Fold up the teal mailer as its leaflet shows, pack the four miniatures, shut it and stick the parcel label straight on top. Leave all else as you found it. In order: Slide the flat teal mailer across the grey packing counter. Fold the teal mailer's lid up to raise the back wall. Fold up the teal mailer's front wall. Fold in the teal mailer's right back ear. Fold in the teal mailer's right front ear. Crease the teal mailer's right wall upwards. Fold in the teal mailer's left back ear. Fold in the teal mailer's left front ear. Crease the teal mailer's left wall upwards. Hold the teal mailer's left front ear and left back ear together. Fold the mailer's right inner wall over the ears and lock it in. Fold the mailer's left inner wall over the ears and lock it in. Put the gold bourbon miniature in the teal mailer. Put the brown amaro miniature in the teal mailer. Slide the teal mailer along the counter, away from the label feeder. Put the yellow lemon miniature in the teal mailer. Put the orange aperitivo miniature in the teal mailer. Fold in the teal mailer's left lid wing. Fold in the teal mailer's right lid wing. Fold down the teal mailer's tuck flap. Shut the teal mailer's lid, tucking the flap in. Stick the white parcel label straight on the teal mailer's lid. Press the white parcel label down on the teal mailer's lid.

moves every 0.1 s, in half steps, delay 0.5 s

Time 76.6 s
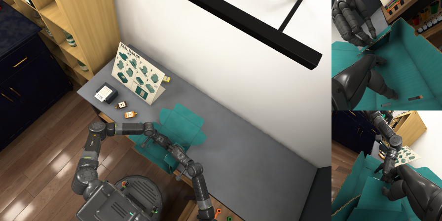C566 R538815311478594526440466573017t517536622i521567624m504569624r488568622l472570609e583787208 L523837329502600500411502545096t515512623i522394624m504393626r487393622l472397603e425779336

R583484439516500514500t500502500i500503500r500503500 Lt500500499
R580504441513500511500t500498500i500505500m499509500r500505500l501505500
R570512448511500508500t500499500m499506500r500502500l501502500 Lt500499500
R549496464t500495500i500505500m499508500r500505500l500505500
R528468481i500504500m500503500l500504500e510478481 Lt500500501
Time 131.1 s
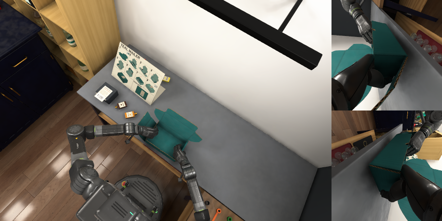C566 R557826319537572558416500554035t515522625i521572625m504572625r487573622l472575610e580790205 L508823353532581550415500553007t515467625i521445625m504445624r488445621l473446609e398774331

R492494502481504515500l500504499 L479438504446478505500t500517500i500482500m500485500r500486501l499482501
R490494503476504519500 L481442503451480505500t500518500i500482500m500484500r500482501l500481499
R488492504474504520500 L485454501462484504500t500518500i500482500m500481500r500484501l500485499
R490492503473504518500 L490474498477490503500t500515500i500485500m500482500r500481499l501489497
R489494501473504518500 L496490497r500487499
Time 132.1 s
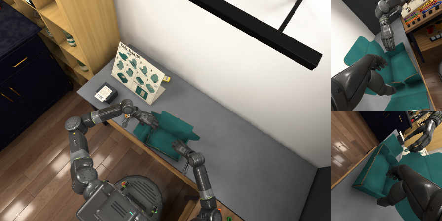C566 R552813318515596523418499557079t515500625i521593625m504594625r487594622l473594607e584780220 L500795351516598494407517531078t515500624i521407626m504407625r488409622l473408608e400763337

R487498505475506517500
R475508522487508509500
R466522538501510497500
R463542546512508489500
R470558542518506486500
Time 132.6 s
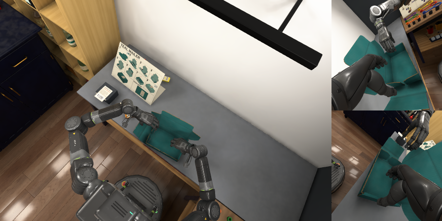C566 R548812318497600496420500560079t515500625i521593625m504594625r487594622l473594608e581776232 L501795351516598494407517531083t515503624i521405626m504404625r488403621l472403606e400763337

R484566531512504489500
R498564517
R505556509504502498500
R505546504
R503532501
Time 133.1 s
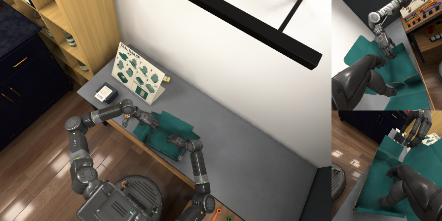C566 R541818326496600495424500565079t515500625i521593625m504594625r487594622l473594608e576778238 L501795351516598494407517531083t515503624i521405626m504404625r488403621l472403606e400763337

R501522497
R501520497e498500501
R501520497
R501518497
R500518496
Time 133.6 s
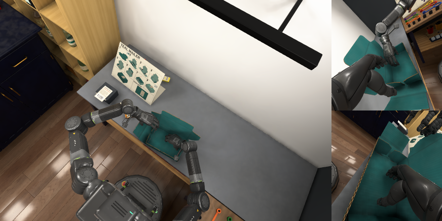C566 R541832330500600500425500567079t515500625i521593625m504594625r487594622l473594608e570783239 L501795351516599494407517531083t515503624i521405626m504404625r488403621l472403606e400763337

R500512496
hold
hold
L499514503502488504500t500498500i500501500m500502500r500502500l500501501
Rt501501500m500502501 L490526512502476508500t500495500i500502500
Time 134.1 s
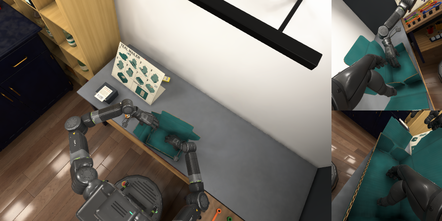C566 R540837330500600501425499566079t515500625i521593625m504593625r487594622l473594608e569785239 L501795351516598494407517531083t515503624i521405626m504404625r488403621l472403606e400763337

L456524527500478504500t500498500
L420508546499490494500t500495500i500503500m500502500
Rm500502502 L398502555497498486500t500501500i499500500m500501500
L394508557497500481500i500499500
Rm500503502 L398520555495500478500m500499500e437474465
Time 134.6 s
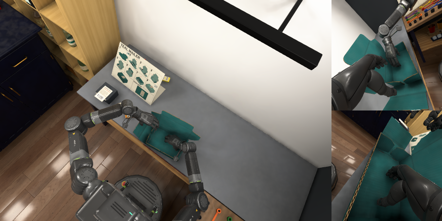C566 R540837330500600501425499567079t515499624i521593625m504593624r487594622l473594608e569785240 L500798352514599496404515524080t515501624i521406626m504405625r488405621l472404607e399763336

L403538552495500473500e450484469
R502512495m500504501 L426566540496500471500
L455590526499500471500
L494594505507496474500
Rm500504501 L523584488516490478500
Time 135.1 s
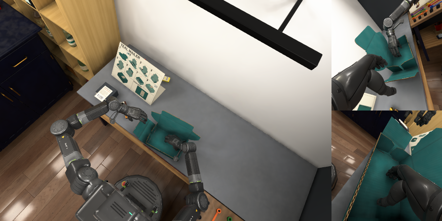C566 R540837330500600501425499567079t515499624i521593625m504592625r487594622l473594608e569785239 L477801364526596494405526519078t515500624i521406626m504407625r488405621l472404607e381758328

Rt500501500m500505501 L536568479520488483500
L533548481519490488500e500546473
Rt500501500 L520526490e502534481
Rm500505501
L502500499
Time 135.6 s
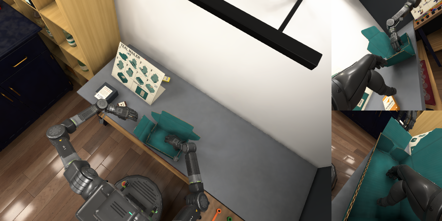C566 R540837330500600502425499567079t515499624i521593625m504593625r487594622l473594608e569785239 L469821369548588498414547518079t515500624i521406626m504406625r488405621l472404607e378766323

L502498499500500500500
hold
L518490491502502499500i500501500m500501500r500501500l500501500
L547480478501506497500
Rm500506500 L566470470501510493500t500499500i499500500r500503500l500502501
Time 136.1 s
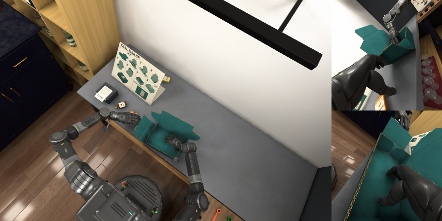C566 R541837330500600502425499567078t515500624i521593625m504593625r487594622l473594608e569785239 L473827367552585508415550518079t515500624i521406626m504406625r488405621l472404607e379773319

L561468475501514488500t500493500i500503500m500502500
L552472480502518481500t501484500i500508500m500504500r500504500l500503502
L552476482501520477500t501472499i500515501m500508500e541536506
L557480479499522476500t501474497i500515500m500509500r500504500l500504501
L564482476500524478500t500508500i500499500m500502501
Rm500506501 L571488472500524478500t499516500i500495499m500501500r500504500l500502500
L576496469502522478500t499518501m500499500l500501500
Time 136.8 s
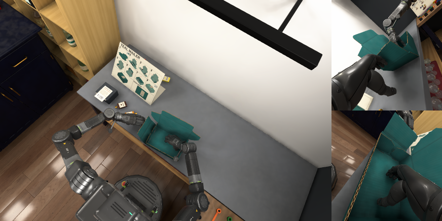C566 R541837330500600501425499567078t515500624i521593625m504594625r487594622l473594608e569785239 L483823363556583505419554523076t515498624i521407625m504407625r488408621l472406607e382775320

L572504469506516486500t500505500i500499500m500502500r500503500l500504500
L554512474510510497500t500501500i500499500m500501500l499498499e540512508
Rm499506501 L532516483516504510500t500497500i500501500r500503500l499497498
Rt500500501 L517516489523500518500t500492500i500504500m500501500l498496498
L511514490527496522500t501485499i500508500m500503500r500504500l499499498
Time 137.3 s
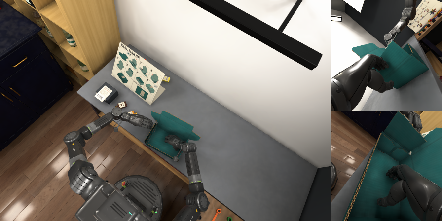C566 R541837330500600501425499567078t515500624i521593625m504594625r487594622l473594608e569785239 L500817357572569492439569538057t515488624i521417626m504415625r488413621l473415610e399788322

L507512492529492526500t502476496i500513499m500507499
Rt500499500m500506501 L505510493526490525500i500513499m500507499r500507500l499504498
Rt500498500m500503501 L503506494522492520500t501490498i500508499m500503499l499504499
Rt500503500i500497500m500499500 L504504491517494516500t501495500i501505500m500503500r500508500l499507500
Rt500508501i500495501m500497500 L504504491516494514500t501499501i501502500m500501501r500506500l500505500
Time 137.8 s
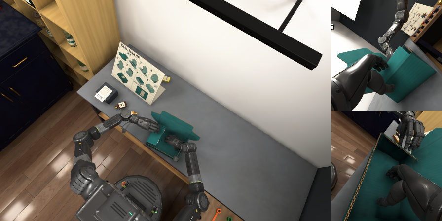C566 R540837330500600501425499567078t515500625i521593625m504594625r487594622l473594608e569785239 L510821352570572496439562550054t515486624i520418625m504417625r488417621l474418611e403787325

Rt500512501i500493501m500496500 L503508489520492517500t501499500l500504500
Ri500496501 L502512490524490521500t502496500i500503500m500503500r500504500l500504500
Rt500509500i500497500 L501510493523490518500r500503500l500504500
Ri500498500 L500506496514494511500e498478513
Rt501504500i500499500m500499500
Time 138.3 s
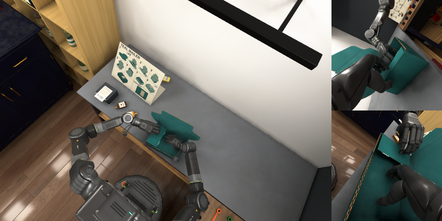C566 R540837330500600501425499567079t515499625i521592625m504595625r487594622l473594608e569785240 L510823352556582515427539556036t514476623i521427625m504424624r488426621l472424609e399780328

Rt501502500i500501500 Lt501499500i500502500
Rt500501500m500501500 Lt501500500i500501500m500499500
Rt500499500i500503500 L502504499501500502500t500501500
Rt500498500 L499512498507498505500t500499500i501500500m500499500
L498518496513494511500t500501500m500502500r500498500l500497500
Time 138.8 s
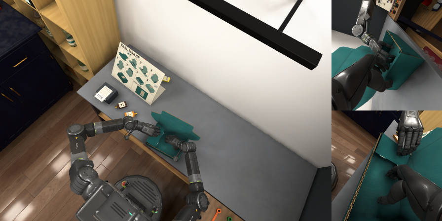C566 R540837330500600501425500567072t515504625i521589626m504592625r487594622l473594608e569784240 L510824351544584532420522555033t515476624i520428625m504427625r488431621l472429609e398775331

Rt500497500 L498524496512492514500t500497500i501502500m500500501r500501500l500501500
Ri500504500 L501526497509492513500t500494499i500505499m500501500l500501500
L501528497506494511500
L499526498506496511500t501494499i500506499m500502499l500501500
L499524498506494515500t501494499
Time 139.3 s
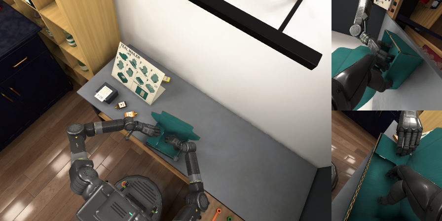C566 R540837330500600501425500567072t515504625i521589626m504592625r487594622l473594608e569784240 L510826351541584536418516555035t515476624i520426625m504426625r488431621l473429609e398774331

Rt500497499 L499520498510494520500t502493499
Rm500501500 L499518498512494523500t501493498i500505499m500502500r500501500l500501500
L500514500511494521500t501492498i500506499
L500510500507494514500t501492498i500506499m500502500r500502500
L496508502t501491498i500507499m500502500l500501500
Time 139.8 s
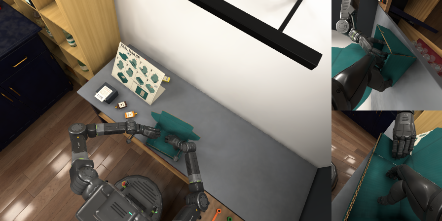C566 R540837330500600500425500567073t515504625i520591626m504593625r487594622l473594608e569784240 L509831351531584543414505552028t515472624i520430625m504428625r488432621l473430609e400776331

L493508504t502490498i500508499
Lt502489497i500509499
L493508504t502489496i501511498m500502499
L494508505t502488496
L492508506t502487496i501513497
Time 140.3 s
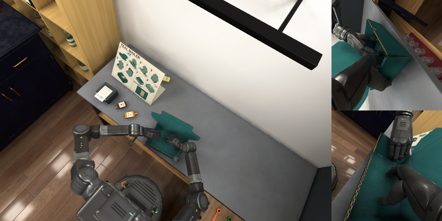C566 R540837330500600501425499566074t515504624i520591626m504593625r487594622l473594608e569785240 L509833351518584551413490548024t514469623i520430625m504431624r488434621l473431609e404778332

Lm500502499
Lt502486496i500514497
L493506504t502485495m500503499
Lt503484495i500515497
L495506503t503484494i500516496m500503499
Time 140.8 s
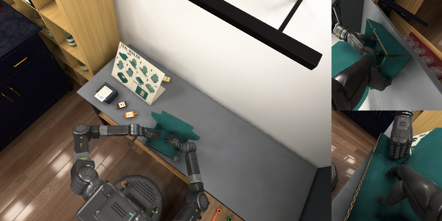C566 R540837330500600501425499567074t515504624i520591626m504593625r487594622l473594608e569785240 L508833351519584551413491548023t515468623i521429625m504431624r488434621l473432609e404778332

Lt503483494m500504499
L495504503
Lt503481493i500518495
hold
Lt503479492i499519495m500505499
hold
Lt503478490i499520494
Lt503477490m501506498
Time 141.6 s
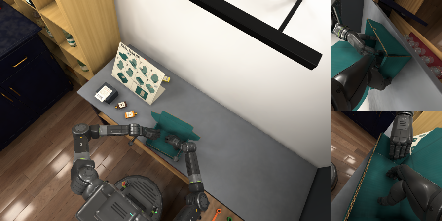C566 R540837330500600501425499566074t515504624i521591626m504593625r487594622l473594608e569785240 L508833351519584550413491548021t515466623i521429625m504432624r488434621l473432609e403778332

Lt504476489i500521494
hold
hold
hold
hold
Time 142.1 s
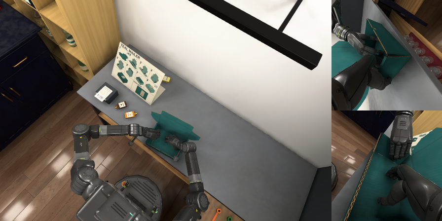C566 R540837330500600501425499566074t515504624i521591626m504593625r487594622l473594608e569785240 L508833351519584550413491548020t515466623i520430625m504432624r488434621l473432609e403778332

Lt504474488i500523493m500509497r500501500l500502500
Lm500508498r500503500l500503500
hold
Lt504474489m500506499r500503500l500503500
hold
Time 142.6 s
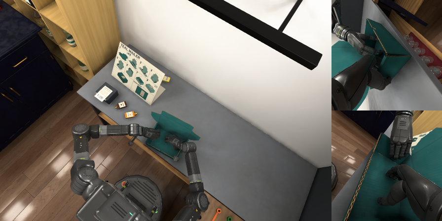C566 R540837330500600501425499566074t515504624i521591626m504593625r487594622l473594608e569785240 L508833351519584551413491548018t515464622i520431625m504433624r488434621l473432609e403778332

Li500515495m500504499r500503500l500503500
Lt505477489m500505498l500503500
Lt504479490i500514495
L503502496504502495500t504485494i501511496m500503499r500502500
L502504495510502488500t503489496i501509498m500501500
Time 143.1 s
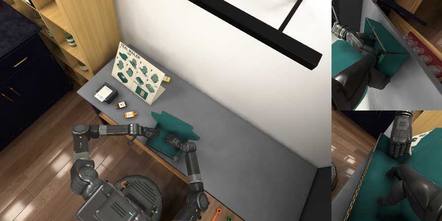C566 R540837330500600501425499566074t515503624i521591626m504593625r487594622l473594608e569785240 L507834352518584551412490547004t514459621i520440623m504439623r488437621l473435609e403777332

L500504496514502484500t503491497i500507498
L500506496516502483500t502493498i500506498m501500500
L498506496516502483500t502493498i500505498
L498506496516502483500t503494499i500504499m500499501
L498504496514502484500l500501500
L499504498514500484500r500502499
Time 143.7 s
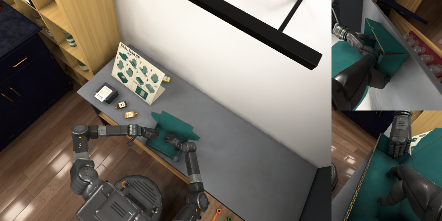C566 R540837330500600501425499566074t515503624i520591626m504593625r487594622l473594608e569785240 L507834352521582553412491547005t514460622i521440624m504440623r488440622l473439609e401778331

L499508498510500488500t502493498l500502500
L499514498t500494498i500502500m500501500r500501500
L499516498t499497499i500501500l499500500
L497516499t499500500i500499500m500499500r500499500l500498500
Lt500501500i500498500m500498500r500498500l500497500
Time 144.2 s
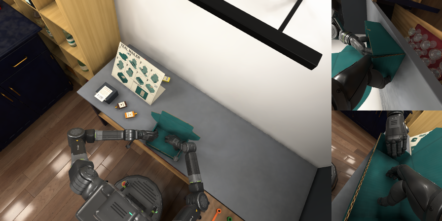C566 R540837330500600501425499566075t515502624i520591626m504594625r487594622l473594608e569785240 L507834352533570564412498548007t516462623i521441624m504439624r488441622l473439609e395782325

Lt500501500i500497500m500497500r500497500l500497500
Li500497500r500497500l500497500
Lt500500499i500499500m500499500
Lt500500499m500501500
hold
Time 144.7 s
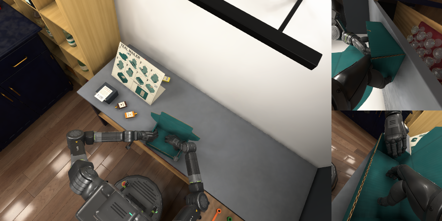C566 R540837330500600501425499566075t515503624i520591626m504594625r487594622l473594608e569785240 L507834352535568565412500547008t516464624i521442624m504439624r488441621l472440609e395783324

L496520500
L496526500
L496532500
L496534500
hold
Lt501498500
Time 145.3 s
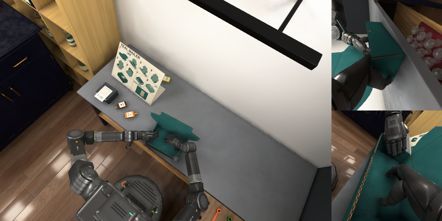C566 R540837330500600501425499566075t515503624i520591626m504594625r487594622l473594608e569785240 L507834352535568564412501547012t516466623i521439624m504437624r488438621l473436609e395783324

L493522504
L494514505t502497500
L494512505t502496500
L494512505511502494500
hold
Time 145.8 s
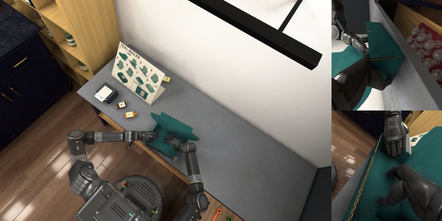C566 R540837330500600501425499567075t514503624i520592626m504594625r487594622l473594608e569785240 L508835351535569563412501547014t515467623i521439624m504438624r488438621l473436609e396783324

hold
L495514503t500496499
Rt501497500 L495508503t500500499i500497500m500497500r500496500l500496500
Rt501496500i501503499m500501500r500502500l499503499 L495496503t499504499i500495501m500496501r500494500l500494500
R503506496t501495500i501504499m500502500r500503500 L495470503502502499500t499505499
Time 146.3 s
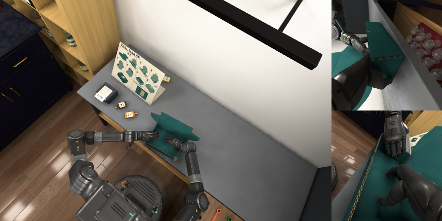C566 R540837330500600501425499566075t514503624i520592626m504594625r487594622l473594608e569785240 L508834351534568564412500547013t516466624i521439624m504438624r488438621l473436609e395783324

R503492496t500495500i501505499l499503499 L493436499489502506500t498512500i500491501m500492501r500492500l500492500
R503472494t500495500m500503501l500502499 L496408493476502510500t499516501i500487500m500487500r500488500l500488500
R504450495500496500500t500498500i500501500 L497402486470502516500t499519501i500482500m500484500r500484500l500484500
R509434491500494500500 L494418485468498517500t500516501i500485500m500485500r500486500l500489500
R511418487500492500500 L489450492472494512500t500510500
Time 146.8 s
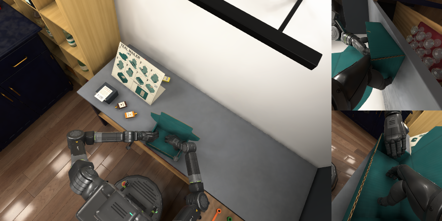C566 R540837330500600500425500566077t515501624i521594625m504594624r487595622l472596607e569785240 L507832351534568565412499547019t516469623i521435625m504434625r488433621l473431609e395782324

R520414478499498503500 L484476499473490509500l500498500
R533424463498508505500 L480486506471486508500l500498500
R544442446496520509500 L479484507467484510500l500497500
R551460438496528509500 L477486507465482511500
R548472437496530509500 L476484506465482511500
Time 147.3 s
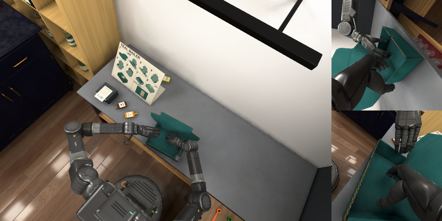C566 R542825329500600500423500564085t515497624i521596625m504597625r487597622l473596607e573780239 L505814349525585547411501546061t515491625i521415625m504415625r488414621l473414609e395769333

R543480444496526509500 L477486507467482510500
R537482454497522506500e525492444 L477486507467482510500
R528486463497518506500 L475488508464482509500
R520490474497512504500 L475486508464482509500
R509494486499506503500 L474486507465482511500
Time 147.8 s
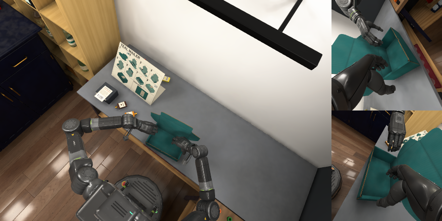C566 R551812318495600498433498574085t515497624i521596625m504597625r487597622l473596607e581777230 L500812350514595527406504535064t515493624i521414625m504414625r488413621l473412609e395766334

R502498495 L476488506467484510500
L479490507471486508500
L482492505477488507500
L486492503483490507500
L489494501488494504500
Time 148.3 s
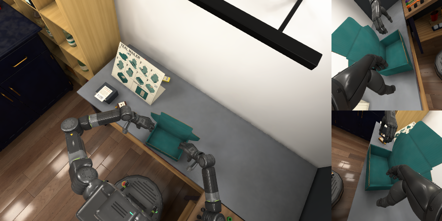C566 R558809309490599497445497584085t515497624i521596625m504597625r487597622l473596607e587777217 L493809351504600499402504518064t515493624i521414625m504414625r488413621l473412610e395763335

hold
R501498497 L499496498498498501500
hold
L501498497
hold
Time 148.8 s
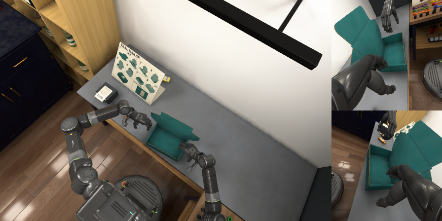C566 R558809309489599497445497584085t515497624i521596625m504597625r487597622l473596607e587777216 L488807352499597477400500507064t515493624i521414625m504414625r488413621l473412610e395762335

hold
R500498496 L498498496
R502498495
L498498496
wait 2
R510478479502510499500t500498500i500502500m500502500r500502500l499503499 L496498505501490502500
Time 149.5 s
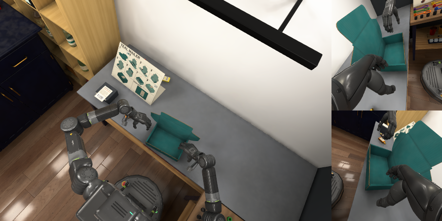C566 R558809309489599497445497584085t515497624i521596625m504597625r487597622l473596607e587777216 L488807352499597476400500506064t515493624i521414625m504414625r488413621l473412610e395762335

R520456460504520498500t500493500i500507500m500507500r500508500l499507497 L490500512502476504500
R534432440503530496500t500491499i500509500m500509500r500510500l499507496 L482500523505462504500
R539424428503534496500l500506497 L478502527505454504500
R543416426504536495500 L476502533505448506500
R542416424504536495500 L477504534505444506500
R543416426503536496500 L477504534507444505500
